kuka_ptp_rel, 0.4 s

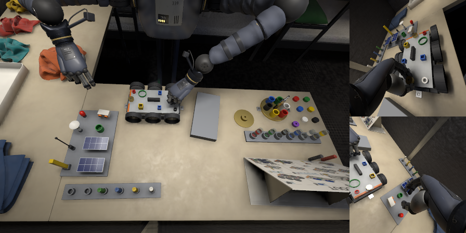R joints 98 77 -81 119 89 -69 20, 481 -291 243, 0 0 -100, 91 42 0, 25, tips 15 27 124, 24 67 125, 6 67 125, -10 40 66, -21 39 59. L joints 118 29 -136 120 64 -19 47, 447 42 81, 0 0 -100, -50 87 0, 19, tips 15 -29 125, 24 -63 125, 6 -63 125, -10 -43 56, -22 -42 51. Torso joints 701. Base. Camera 883 -7 744, -46 6 -89, 1 100 6

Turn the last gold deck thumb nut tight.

R: PTP_REL {A1 0.09, A2 -0.08, A3 0.05, A4 0.02, A5 0.01, A6 -0.13, A7 0.10}
R: GRIP(25.0)
L: PTP_REL {A1 -2.13, A2 1.83, A3 2.82, A4 0.60, A5 -0.80, A6 -3.25, A7 0.23}
L: GRIP(22.2)
L: SET_thumb({thumb_x 0.5, thumb_y 13.0, thumb_z 2.7})
L: SET_index({index_x 1.1, index_y -7.0, index_z 2.1})
L: SET_middle({middle_x 0.1, middle_y -5.7, middle_z 1.6})
